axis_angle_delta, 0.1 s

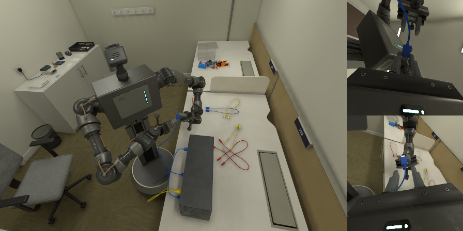R 259 176 337, -41 83 -37, 60 56 57, 34. L 208 257 308, -1 -72 70, 61 55 57, 20. Base. Camera 924 -139 1127, -63 31 -71, 52 85 -9

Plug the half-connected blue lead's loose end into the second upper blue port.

right position: -0.2 0.5 -0.3; rotation: 0.56 0.36 -0.74 0.3
left position: 0.0 -0.1 0.3; rotation: -0.76 0.65 0.03 0.6; gripper: 0.0
base: 0.0 0.0 0.0
